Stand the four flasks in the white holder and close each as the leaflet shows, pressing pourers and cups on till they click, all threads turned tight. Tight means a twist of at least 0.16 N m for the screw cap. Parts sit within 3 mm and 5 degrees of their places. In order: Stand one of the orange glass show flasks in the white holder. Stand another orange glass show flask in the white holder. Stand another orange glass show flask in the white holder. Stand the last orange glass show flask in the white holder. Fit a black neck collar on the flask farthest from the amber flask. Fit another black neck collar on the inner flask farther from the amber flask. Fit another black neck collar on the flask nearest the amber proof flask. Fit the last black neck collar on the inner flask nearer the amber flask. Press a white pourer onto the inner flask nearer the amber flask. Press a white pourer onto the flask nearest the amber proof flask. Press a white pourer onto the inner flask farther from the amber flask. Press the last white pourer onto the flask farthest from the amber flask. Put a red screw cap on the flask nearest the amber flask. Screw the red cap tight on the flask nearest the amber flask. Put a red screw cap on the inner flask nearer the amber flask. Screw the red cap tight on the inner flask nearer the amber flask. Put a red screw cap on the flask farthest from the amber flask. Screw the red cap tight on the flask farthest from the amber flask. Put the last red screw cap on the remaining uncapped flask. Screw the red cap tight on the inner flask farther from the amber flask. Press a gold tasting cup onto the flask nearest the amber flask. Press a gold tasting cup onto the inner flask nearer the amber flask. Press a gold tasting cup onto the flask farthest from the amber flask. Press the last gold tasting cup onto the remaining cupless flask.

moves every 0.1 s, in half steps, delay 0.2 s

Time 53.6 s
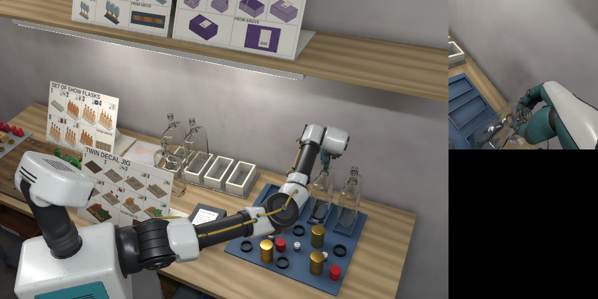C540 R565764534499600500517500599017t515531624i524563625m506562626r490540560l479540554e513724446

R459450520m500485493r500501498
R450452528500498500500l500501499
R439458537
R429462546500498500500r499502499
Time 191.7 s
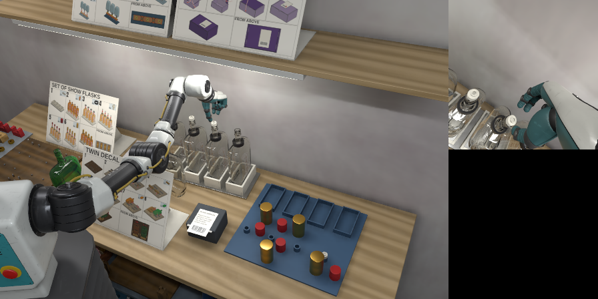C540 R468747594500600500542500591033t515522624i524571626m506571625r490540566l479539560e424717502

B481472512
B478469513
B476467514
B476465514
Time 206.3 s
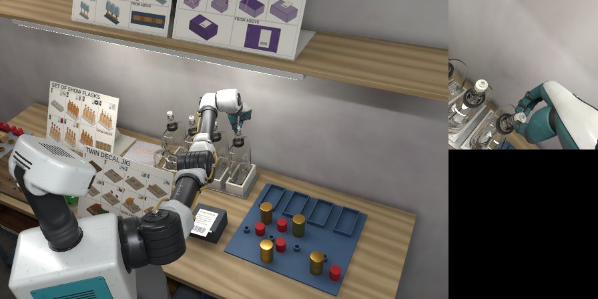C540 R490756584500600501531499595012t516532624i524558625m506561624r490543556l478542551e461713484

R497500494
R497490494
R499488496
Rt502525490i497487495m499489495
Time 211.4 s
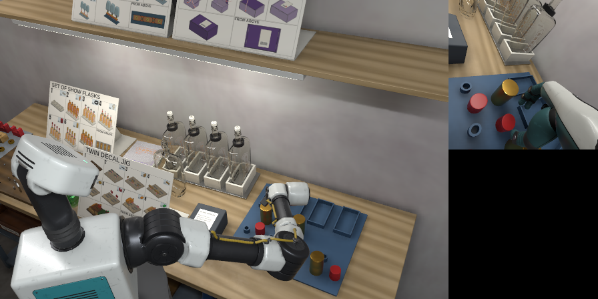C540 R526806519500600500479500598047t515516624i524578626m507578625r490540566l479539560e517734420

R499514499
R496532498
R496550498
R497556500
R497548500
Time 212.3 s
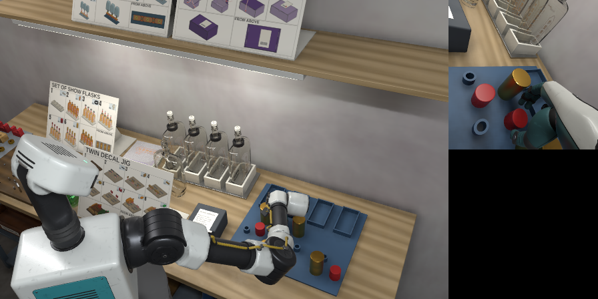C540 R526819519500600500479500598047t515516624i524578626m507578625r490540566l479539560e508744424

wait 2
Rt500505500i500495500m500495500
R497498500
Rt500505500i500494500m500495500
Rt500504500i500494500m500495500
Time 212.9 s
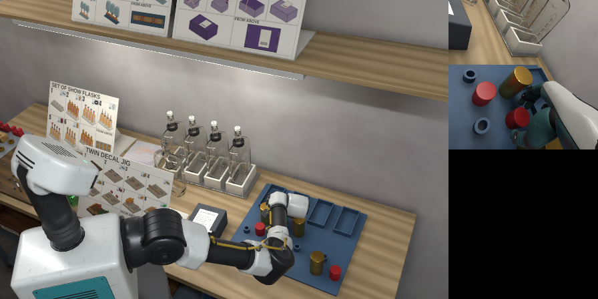C540 R526820519500600500479500598045t515517624i524577626m507577625r490540566l479539560e508745424

Rt500504500i500494500m500495500
Rt500504500i500494500m500495500
R497498497t500499500i500494500m500495500
R499494499t501506499i499497499m500498499
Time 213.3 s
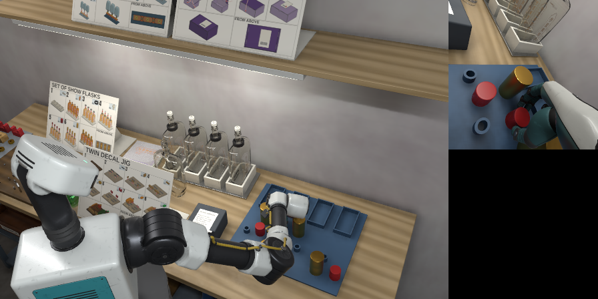C540 R526820519500600500479500598032t515522625i524569626m507570625r490540566l479539560e508745424

R499478499t502518495i498493497m499494497r500500497l500501498
R497458500t503530491i498489496m499491496l501500497
R491430505500498500500t503529491i498487496m499489496r500500497l501500497
R487410512t502528491i498485496m500488496r500500497l501500497
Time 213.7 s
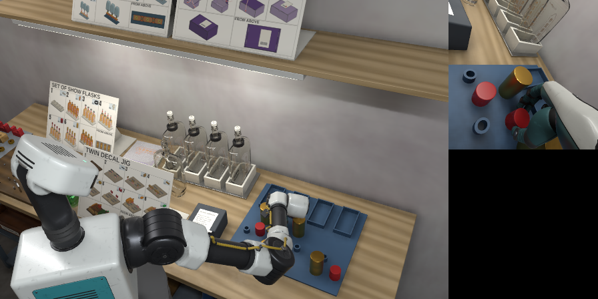C540 R527819519500600500479500598029t515523624i524567625m506568625r490540565l479539559e508744424

R477396526m500487496r500500497
R468396537497498500500r500500497l500500498
R458402546499498501500r500500497l500500498
R450406553
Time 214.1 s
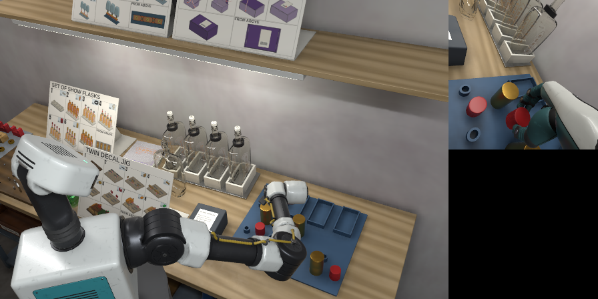C540 R524803522500600500478500598027t515525624i524567625m506568625r490540561l479539555e516735422

R445412555501498501500r500501498l500501498
R440414556
R436418555500498500500
R431418554r499501498l500501499
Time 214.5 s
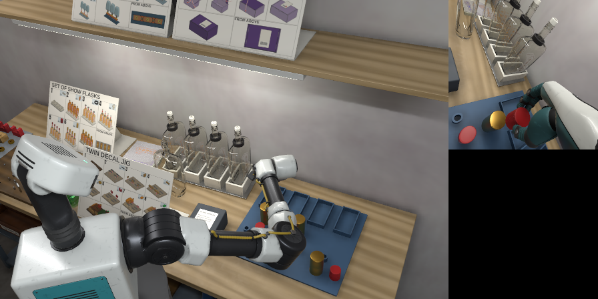C540 R515785532500600500477500597027t514525624i524567626m506568625r490540558l479540553e515733428

R426420553
R425422551
R424422550501502499500m500487495r500502499l500501499
R425424546
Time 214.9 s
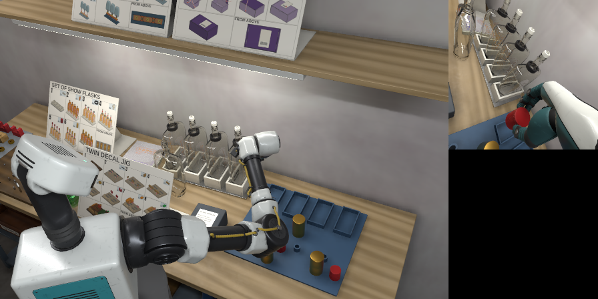C540 R502769543500600500476500597027t514525624i524567626m506568625r490541557l478541552e504739442

R425426543500502500500
R429432537500502500500
R445446528
R464464516
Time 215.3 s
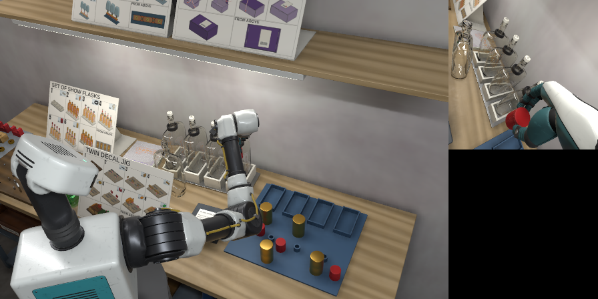C540 R488754552500600500478500597027t514525624i524567626m506568625r490543556l478542551e488741458

R481478506
R491488502500502500500
R496492498
R496494498
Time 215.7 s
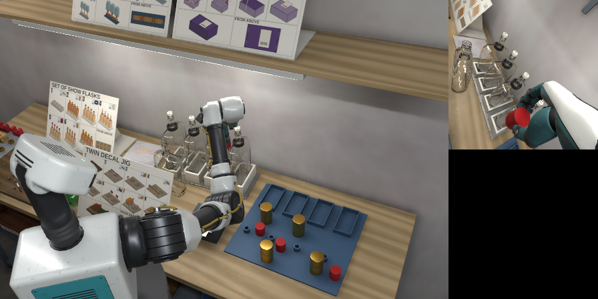C540 R479747557500600500478500598027t514525624i524567626m506568625r490543556l478542551e478739466

hold
hold
hold
hold
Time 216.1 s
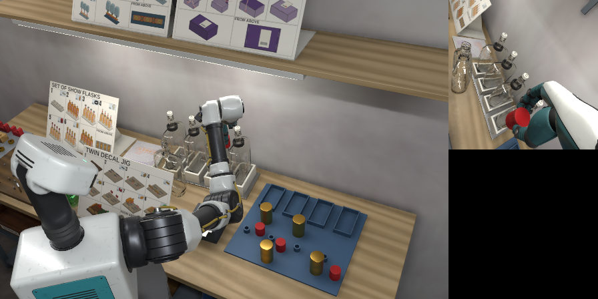C540 R479746557500600500479500598027t514525624i524567626m506568625r490543556l478542551e477739466

hold
R500496494
hold
hold
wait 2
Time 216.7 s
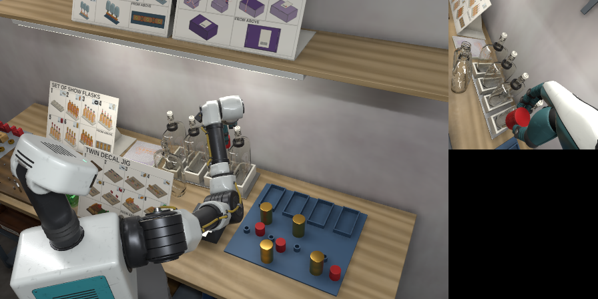C540 R479746557500600500479500598027t514525624i524567626m506568625r490543556l478542551e478739466

B504503503
B510508509
B517515515
B524521520
B531527526
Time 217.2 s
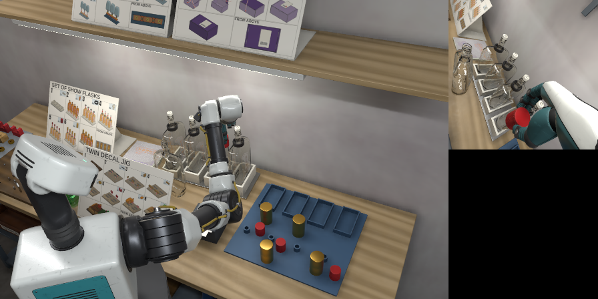C540 R476746559499600500478500598027t514525624i524567626m506568625r490543556l478542551e475739468

B535531530
B539534534
B542537537
B543539538
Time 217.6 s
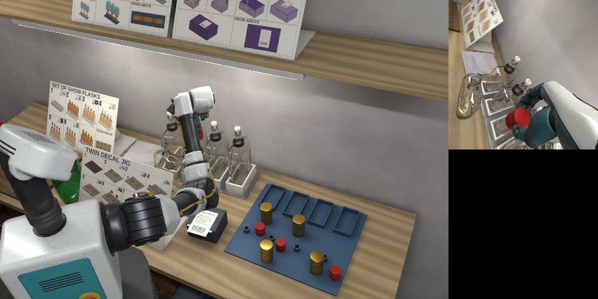C540 R450746574500600500471500596027t514525624i524567626m506568625r490543556l478542551e456739483

B545541540
B545540540
B544539538
B541536535
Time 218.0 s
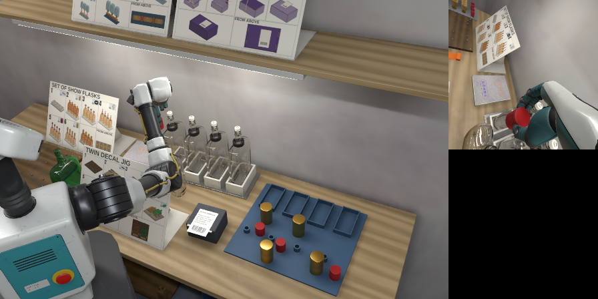C540 R409746593500600500460500592027t514525624i524567626m506568625r490543556l478542551e426739503

B537532532
B532528528
B526523523
B520517517
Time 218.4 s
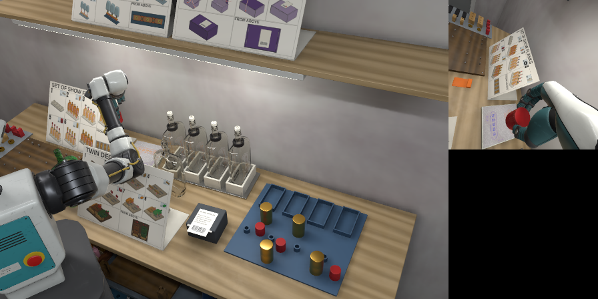C540 R364746608500600500449500586027t514525624i524567626m506568625r490543556l478542551e389739522

B513511511
B506505505
hold
hold
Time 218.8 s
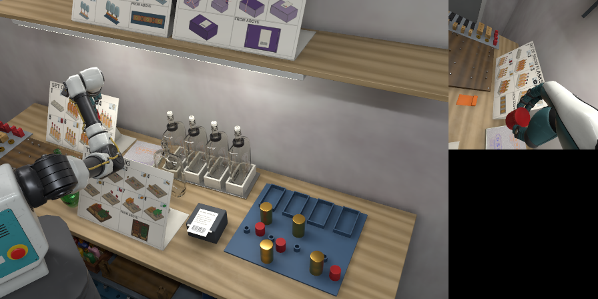C540 R347746612500600500446500584027t514525624i524567626m506568625r490543556l478542551e380739526

hold
hold
hold
hold
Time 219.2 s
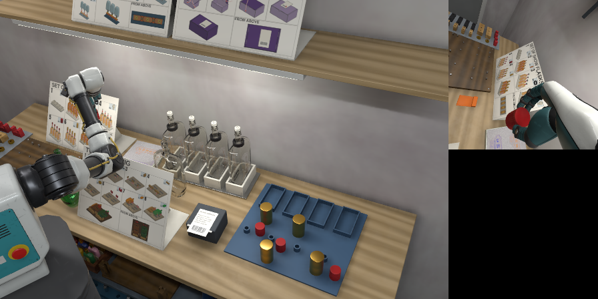C540 R348746611500600500446500584027t514525624i524567626m506568625r490543556l478542551e378739526

hold
hold
hold
hold
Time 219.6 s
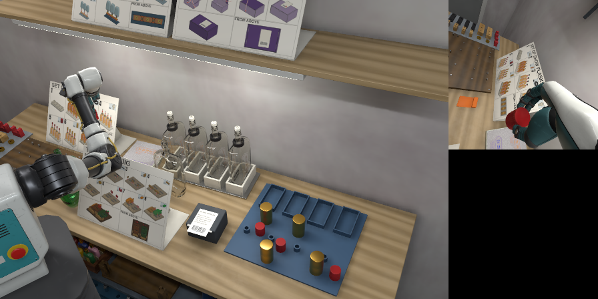C540 R346746612500600500446500584027t514525624i524567626m506568625r490543556l478542551e378739526

hold
R497504497e503506501
R499518496e503520501
R500538496e504538500
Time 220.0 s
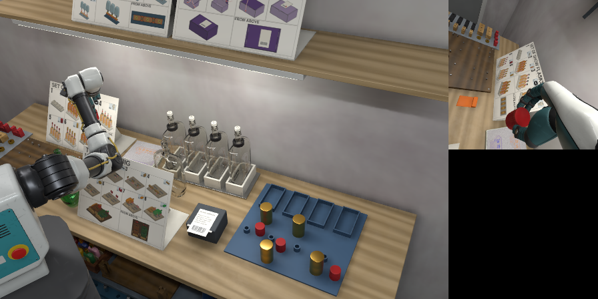C540 R347746612500600500446500584027t514525624i524567626m506568625r490543556l478542551e378739526

R501550497e506550500
R499552498e504552500
R499546498e503548503
R499540496e503546503
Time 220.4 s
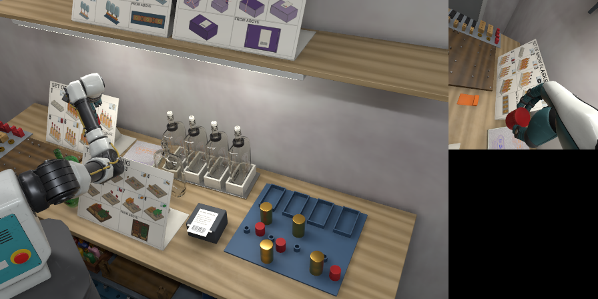C540 R347754612500600500446500584027t514525624i524567626m506568625r490543556l478542551e378745526

R499530496e504542505
R499514496e503530507
hold
hold
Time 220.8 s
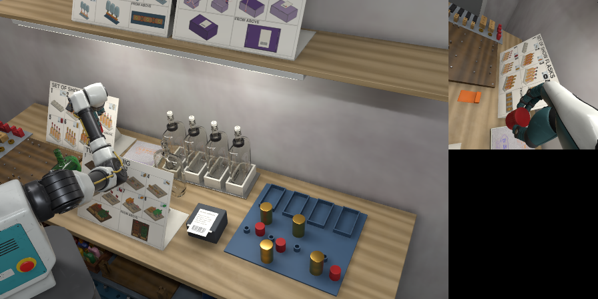C540 R347764612500600500446500584027t514525624i524567626m506568625r490543556l478542551e379755526

hold
hold
hold
R516488507
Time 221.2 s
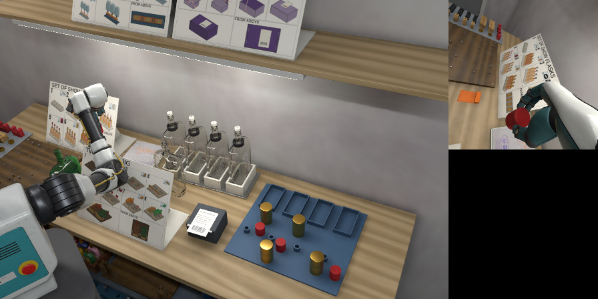C540 R347763612500600500446500584027t514525624i524567626m506568625r490543556l478542551e378757527

R537476518
R567460528499498498500
R586456529
R602452525
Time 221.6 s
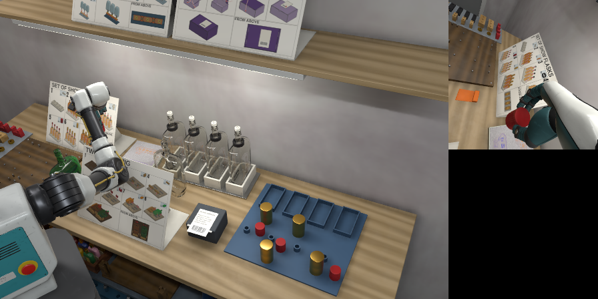C540 R350762614500600500446500584027t514525624i524567626m506568625r490543556l478542551e380755528

R609456516503500501500
R612458508
R613462504
R614464501
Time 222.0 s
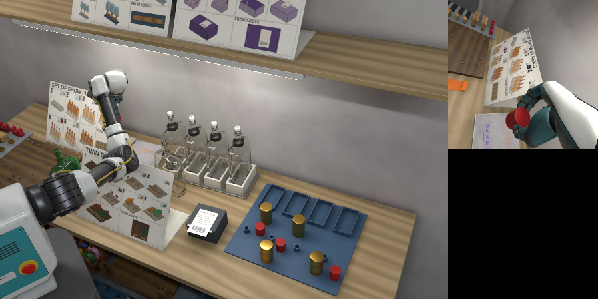C540 R372753620500600500445500583027t514525624i524567626m506568625r490543556l478542551e395742531

R614466497
R616466494
R614468490500502500500
R613472486
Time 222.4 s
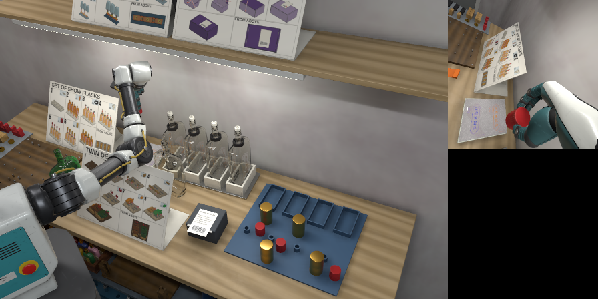C540 R392747620500600500445500583027t514525624i524567626m506568625r490543556l478542551e404735531

R606476485499502498500
R579482487499502498500
R551488489
R526494490502502499500
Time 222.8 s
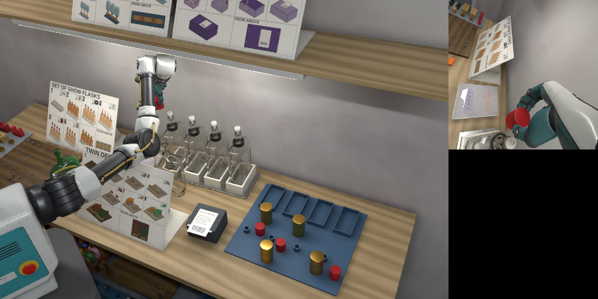C540 R415742619500600500446500584027t514525624i524567626m506568625r490543556l478542551e411726530

R512494493
R504496494
hold
hold
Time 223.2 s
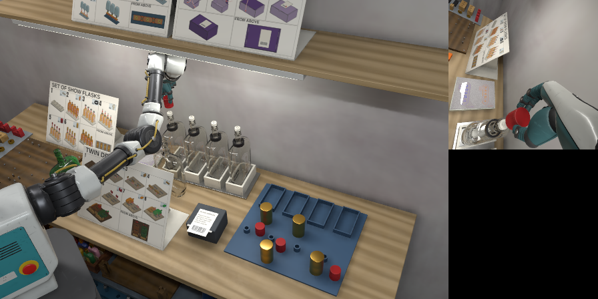C540 R423741618500600500447500584027t514525624i524567626m506568625r490543556l478542551e413722530

hold
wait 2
R497498493
R495498491
hold
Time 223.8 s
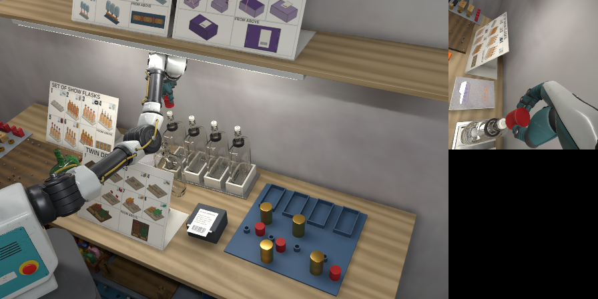C540 R423741618500600500447500585027t514525624i524567626m506568625r490543556l478542551e412722530

hold
hold
R498510488
R495526481
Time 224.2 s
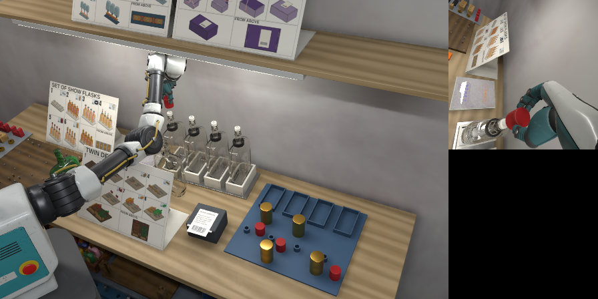C540 R423741618500600500447500585027t514525624i524567626m506568625r490543556l478542551e413723529

R495536481
R496536489
R498534494
R497532497
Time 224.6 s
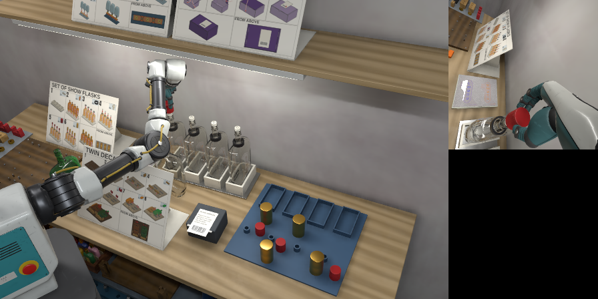C540 R423746616500600500447500585027t514525624i524567626m506568625r490543556l478542551e420726524

R499526496
R498520494
R498508494
R498502494
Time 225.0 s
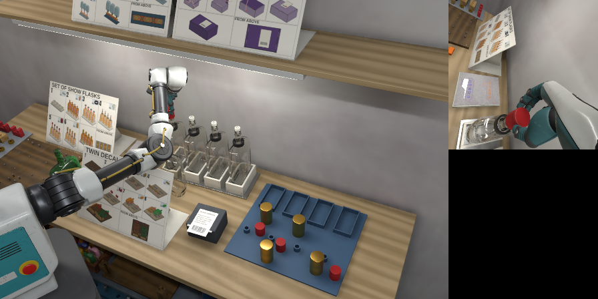C540 R422753616500600500447500585027t514525624i524567625m506568625r490543556l478542551e423728521

hold
hold
R499502496498526501500
R500502496498552501500
R500502494499568498500
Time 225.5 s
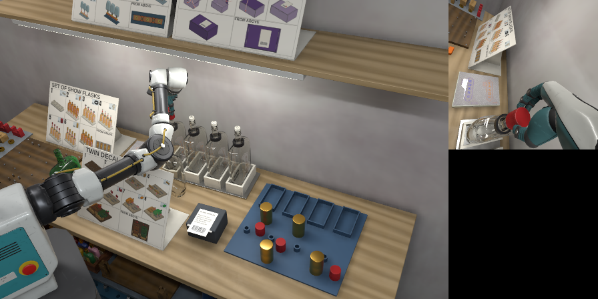C540 R422754616500600501448499585027t514525624i524567625m506568625r490543556l478542551e424728520

R498502494500572500500
R494502496500576500500
R497504497500582500500t504526492i498484495
R497504497500590500500
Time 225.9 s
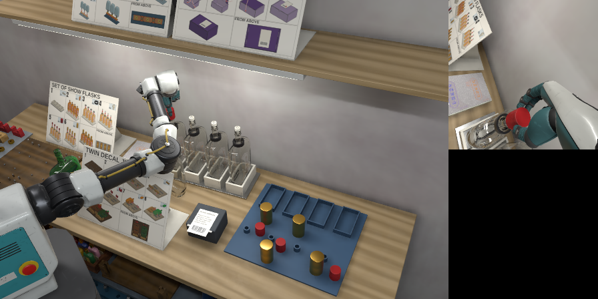C540 R423754616500600500485500599027t513525624i524567625m506568625r490543556l478542551e432724513

R497504497498596501500
R497504497498602501500
R497504497497604499500
R494504496497602499500t505527491i497485495m500487494
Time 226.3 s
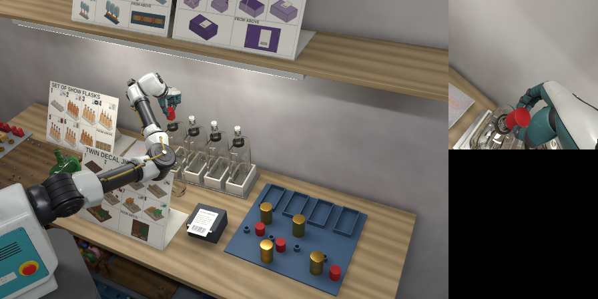C540 R423754616499600501551500586027t513525624i524566625m506568625r490543556l478542551e415740522

R493504494497600499500
R493502494497586499500
R495502493497566499500
R496502495497550499500
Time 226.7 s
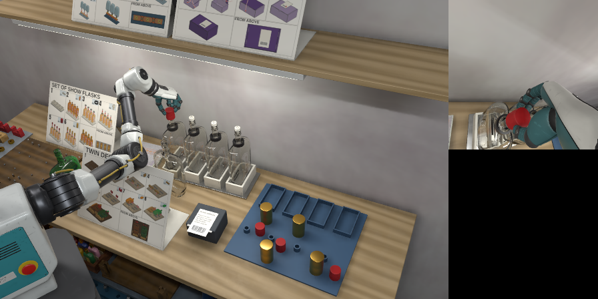C540 R423754616499600501594501534027t514525624i524566625m506568624r490543556l478542551e390738535

R498502494497544499500
R496502495497544499500
R495502493499536498500
R493502494500520500500
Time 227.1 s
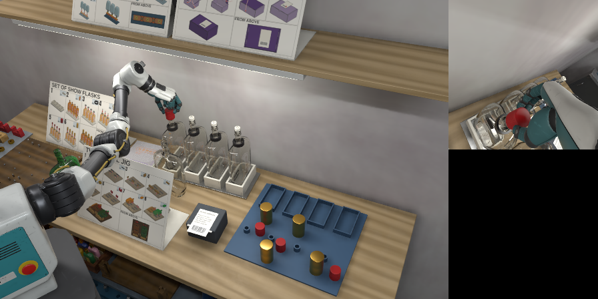C540 R423754616500600500600500499027t514525624i524566625m507568624r490543556l478542551e381726540

R495502493
hold
Rt506527491m499487496
Rt505522494i498488497m500490497
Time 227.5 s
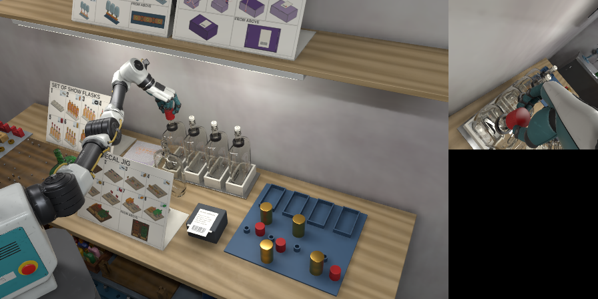C540 R423754616500600501599500486027t514525624i524566625m507568624r490543556l478542551e379720541

R495498493t501509498i499495499m500496499
R495496493t499499500i500501500m500501500
Rt499497500i500503500m500503500
R495496493500498500500t499496500i500504500m500505500
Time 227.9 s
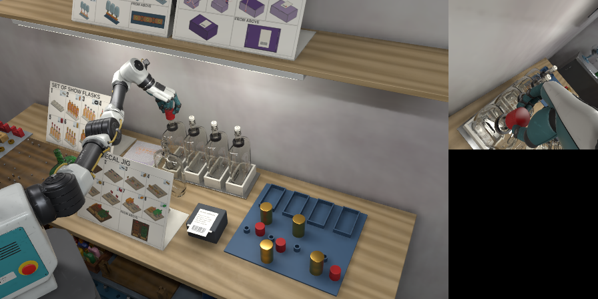C540 R423754616500600501599500486028t515525624i524567626m507568625r490543556l478542551e379720541

R497496493500484500500t499493500i499509500m500508500r500499502l500499501
R500496494500470500500t500495500i499508499m500507500r500498506l501498505
R500496494500460500500t501498500m500503500r500498504l500498504
R500494494500458500500t501500500i500501500m500499501r500497504l501498506
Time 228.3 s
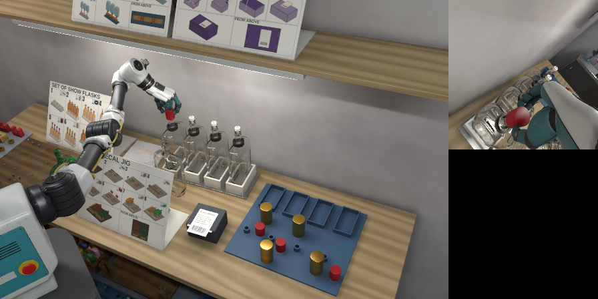C540 R422754616500600500600500490038t514520624i524572626m506574625r490543556l478542551e380724541

R500496494500454500500i500499501r500499505
R500496496500440500500l501500504
R499496496500424500500r500501503l500500502
R500494496500410500500r500500502
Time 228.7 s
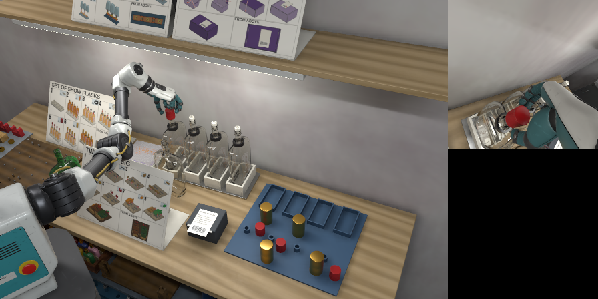C540 R422754616500600500598500519044t515517624i524577625m506576625r490540562l479539557e387736536

R500494496501402502500r500500501
R501494497501398502500
R499494496501398502500
R497494497501400502500
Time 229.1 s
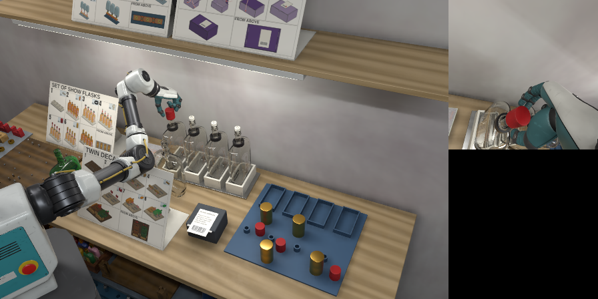C540 R423754616501600499571500570043t515517624i524576626m506576626r490540566l478539559e407743526

R495492498501408502500
R497492499501414504500
R500494500501420504500
R504494500501426504500
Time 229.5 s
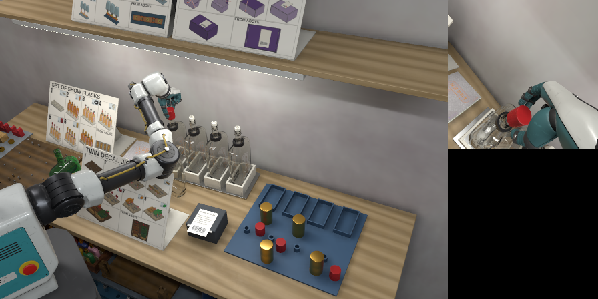C540 R422754615502600499510501600043t515517624i524576626m506576626r490540566l478539559e430729514

R500496500501432502500
R497496499501454502500
hold
R498496494502496499500
